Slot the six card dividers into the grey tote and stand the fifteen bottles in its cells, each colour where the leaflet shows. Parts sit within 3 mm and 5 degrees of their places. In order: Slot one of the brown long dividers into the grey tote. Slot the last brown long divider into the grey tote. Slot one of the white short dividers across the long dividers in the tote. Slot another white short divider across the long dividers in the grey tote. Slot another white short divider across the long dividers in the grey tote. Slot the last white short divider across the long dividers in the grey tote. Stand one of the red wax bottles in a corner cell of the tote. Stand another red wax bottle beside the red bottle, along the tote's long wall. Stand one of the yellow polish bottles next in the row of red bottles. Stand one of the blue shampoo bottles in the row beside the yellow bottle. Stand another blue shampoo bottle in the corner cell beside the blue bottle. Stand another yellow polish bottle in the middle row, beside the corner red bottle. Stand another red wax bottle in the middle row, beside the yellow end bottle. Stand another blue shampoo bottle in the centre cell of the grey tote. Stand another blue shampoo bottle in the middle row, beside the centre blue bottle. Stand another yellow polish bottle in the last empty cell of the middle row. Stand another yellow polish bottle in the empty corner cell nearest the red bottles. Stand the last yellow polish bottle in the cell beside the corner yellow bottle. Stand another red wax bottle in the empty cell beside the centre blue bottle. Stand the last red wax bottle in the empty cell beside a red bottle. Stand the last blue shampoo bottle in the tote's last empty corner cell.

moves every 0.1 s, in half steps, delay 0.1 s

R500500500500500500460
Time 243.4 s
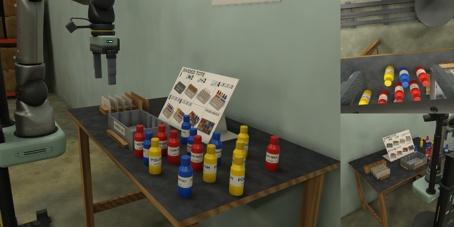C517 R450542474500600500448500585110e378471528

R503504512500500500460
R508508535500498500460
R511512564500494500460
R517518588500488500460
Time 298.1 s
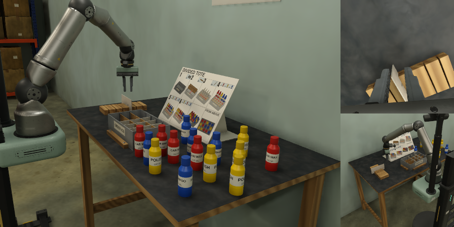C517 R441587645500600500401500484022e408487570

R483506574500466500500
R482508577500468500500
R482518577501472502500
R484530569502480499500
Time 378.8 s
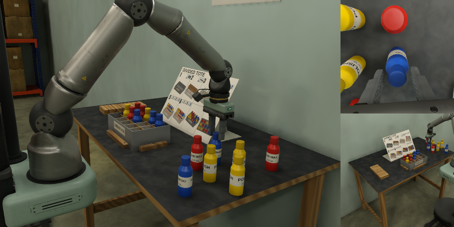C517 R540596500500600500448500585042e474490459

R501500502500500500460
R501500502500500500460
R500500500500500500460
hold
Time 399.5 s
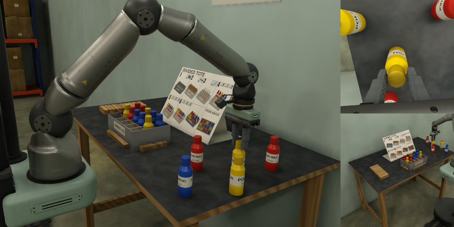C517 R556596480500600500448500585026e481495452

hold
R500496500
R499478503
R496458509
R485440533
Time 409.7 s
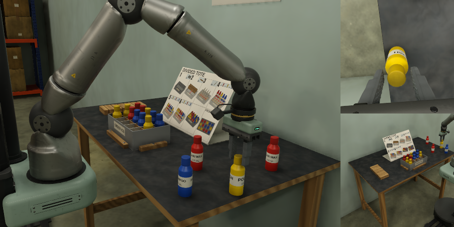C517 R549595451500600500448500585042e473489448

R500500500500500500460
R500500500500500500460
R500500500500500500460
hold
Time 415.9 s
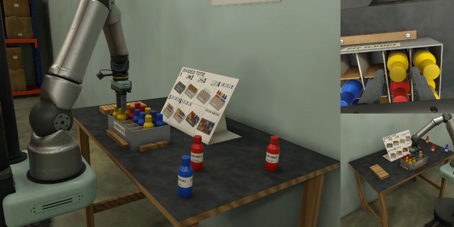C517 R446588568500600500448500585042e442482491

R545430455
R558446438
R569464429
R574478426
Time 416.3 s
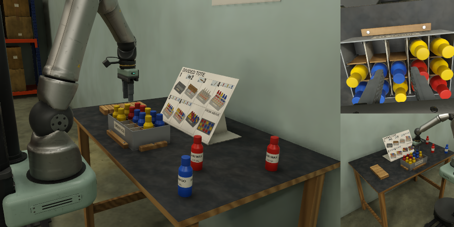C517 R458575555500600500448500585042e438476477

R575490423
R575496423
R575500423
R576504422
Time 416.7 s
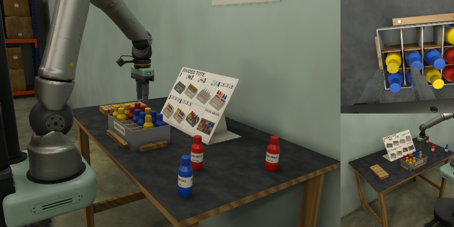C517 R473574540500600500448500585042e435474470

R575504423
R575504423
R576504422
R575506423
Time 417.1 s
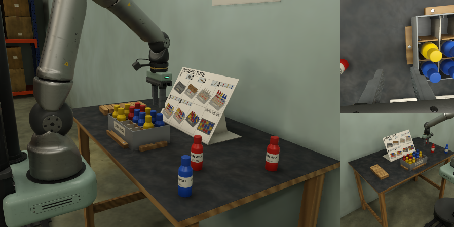C517 R490575523500600500448500585042e436473465

R575506423
R576508425e531506481
R576514425
R575518423
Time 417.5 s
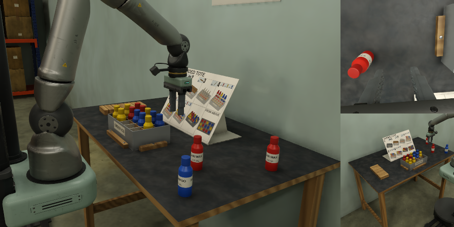C517 R507577506500600500448500585042e441474462

R567524430
R559534440
R542536457
R521532477
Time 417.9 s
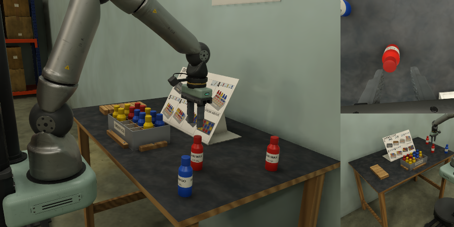C517 R522584490500600500448500585042e452477458

R506522494
hold
R500502500
hold
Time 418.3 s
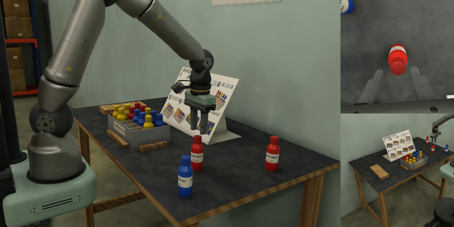C517 R523587489500600500448500585042e454478458

hold
R498516501
R499532503
R499538503
R500534500
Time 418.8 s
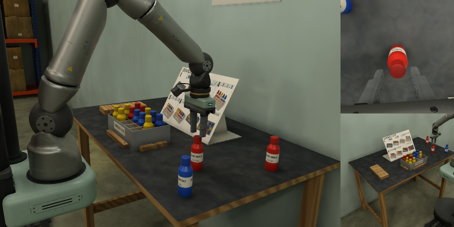C517 R522590490500600500448500585042e456479459

R500522500
R500512500
hold
hold
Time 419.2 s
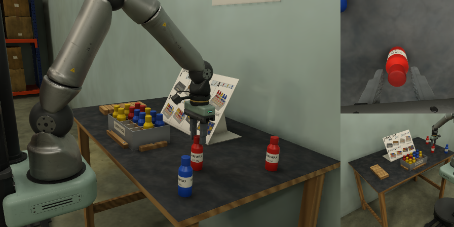C517 R522596490500600500448500585042e459480459

R500500500500500500460
R500500500500500500460
R500500500500500500466
hold
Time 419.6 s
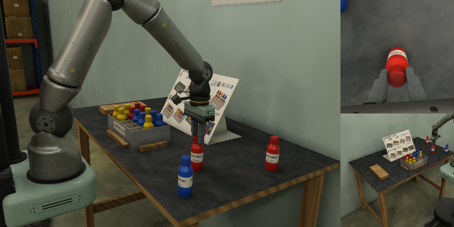C517 R522596490500600500448500585026e459480459

R500496500
R498478504
R495456510
R480438529
R466428552
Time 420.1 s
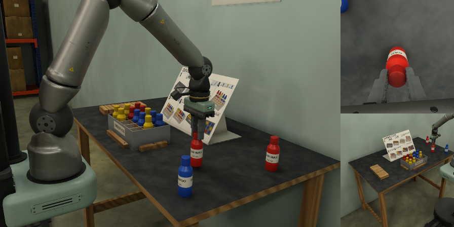C517 R522591491500600500448500585026e456479459

R454432566
R448440572
R442448574
R439454576
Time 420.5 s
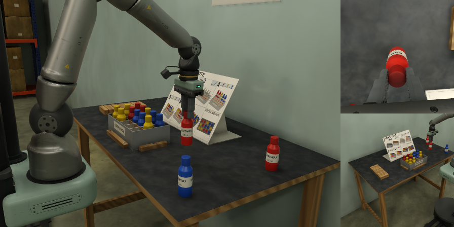C517 R511575506500600500448501585026e443474462

R436456575
R435458573
R432460573
R429464572
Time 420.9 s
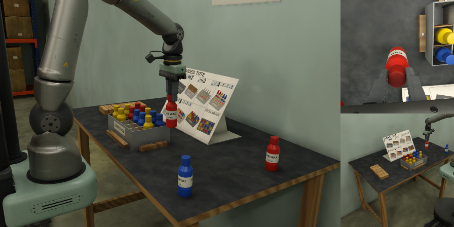C517 R498566521500600500448500585026e437473464

R427464569
R425464568
R424470566
R419476567
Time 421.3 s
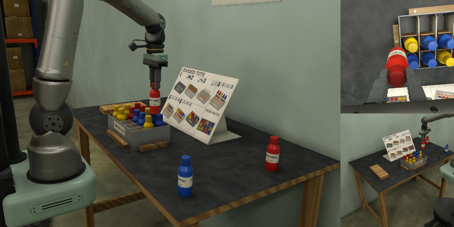C517 R480557538500600500448500585026e432472467

R415486565
R415500560
R422522553
R434544546
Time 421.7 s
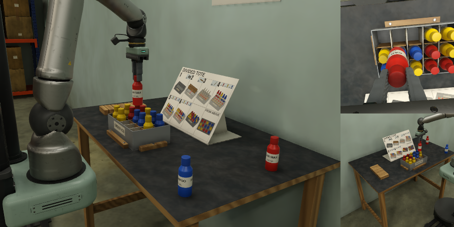C517 R463555551500600499448501585026e431473470

R452562530e523510526
R475570516
R492556505
R497536502
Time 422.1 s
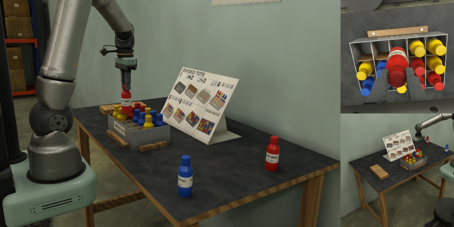C517 R452568558500600500448500585026e436475476

R499516498
hold
hold
hold
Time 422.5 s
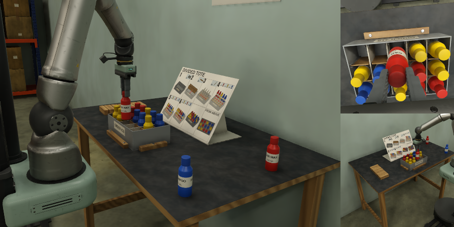C517 R452573558500600500448500585026e437476478

R500520500
R500544500
R501564502
R500574500
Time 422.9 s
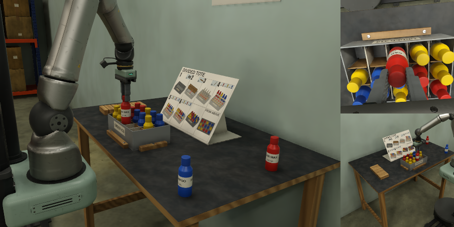C517 R452582558500600500448500585026e440477481

R500570500
R500554500
R499534498
R500516500
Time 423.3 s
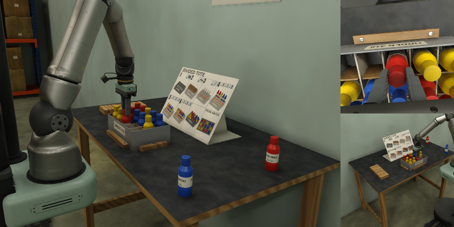C517 R452594558500600500448500585026e444480486

R500506500
hold
hold
R500500500500500500516
hold
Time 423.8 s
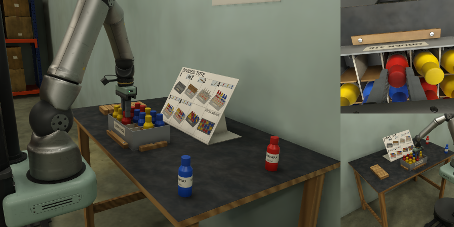C517 R452595558500600500448500585030e444481487

hold
hold
R502488499
R503466498
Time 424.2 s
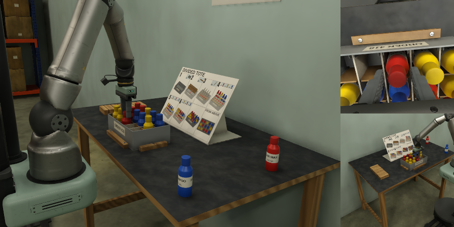C517 R452594558500600500448500585042e444481486

R516444492
R538428481500502500500
R559430470
R577446461501504497500
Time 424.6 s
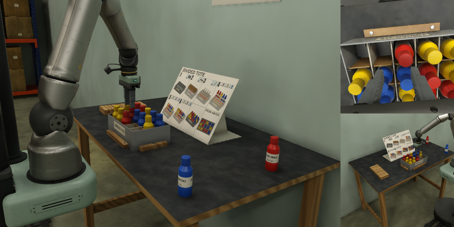C517 R460580554500600500448500586042e440476478

R592464455501506497500
R597478451501506497500
R600488452501508497500
R600494452501508497500
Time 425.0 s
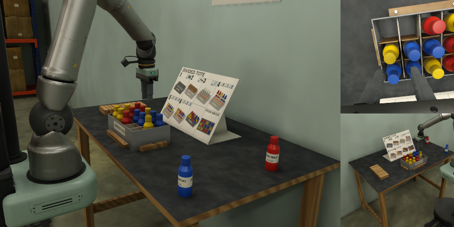C517 R478574545502600501452500588042e440475473

R599500450501508497500
R599502450501508494500e534508486
R600504452501508494500
R600504452501508497500
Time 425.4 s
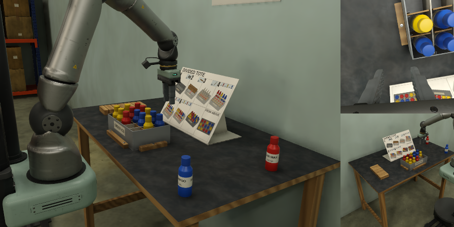C517 R500574534504600502458501591042e446476470

R599504450501508497500
R599504450502508496500
R599504450501508494500
R600504452500508496500
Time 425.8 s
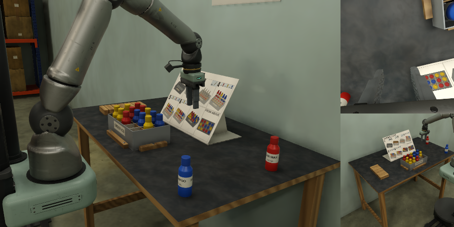C517 R523575523507600503463500593042e455480467

R600502452501508497500
R600504449502508496500
R599504450502508496500
R597504451501508494500
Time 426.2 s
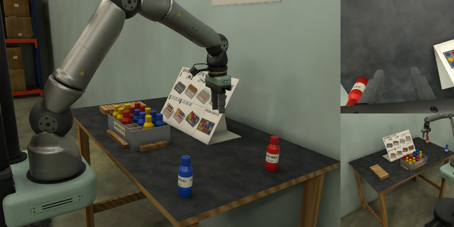C517 R545575512509600503469500595042e466485466

R600506452500508496500
R600508452501508497500
R599512450502508496500
R597514451502506496500
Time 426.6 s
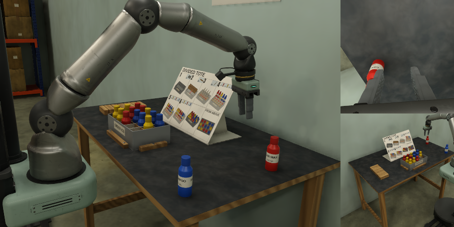C517 R567577501511599503475500597042e479495464

R592522455501504497500e563566487
R580534462501504497500e556568488
R556536472
R527534486
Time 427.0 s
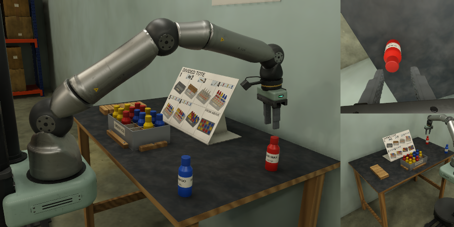C517 R587584491513599503478499598042e494512462

R508522495499500498500
R502510499
hold
hold
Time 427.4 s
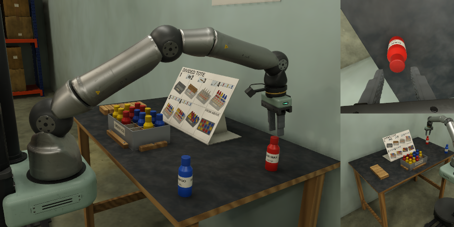C517 R588587491514599503478500598042e495513462

hold
R500516500
R498530501
R498536501
R500532500
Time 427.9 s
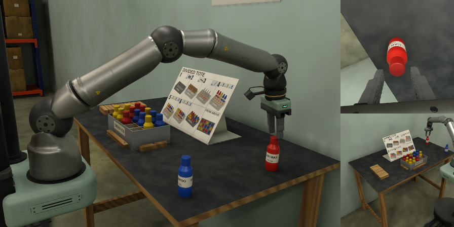C517 R588591491514599503478500598042e496514462

R500524500
R500514500
hold
hold
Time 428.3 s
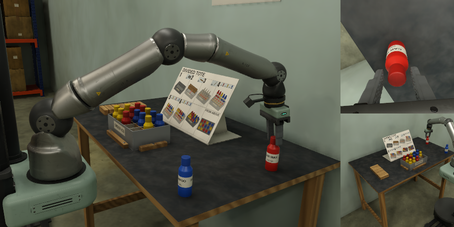C517 R588596491514599503478500598042e497515462

R500500500500500500460
R500500500500500500460
R500500500500500500469
hold
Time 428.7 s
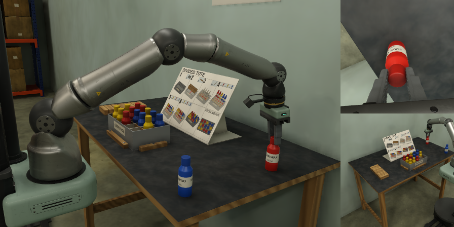C517 R588596491514599503478500598026e497515462

R498496501
R495482503
R486464511
R461452529500498500500
R439448545500496500500
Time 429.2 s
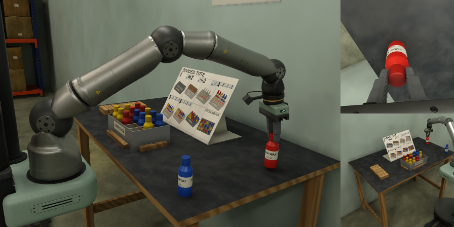C517 R586591493514599503478500598026e493510463

R424452552500496500500
R417460556500494500500
R413464557500494500500
R412466555501494502500
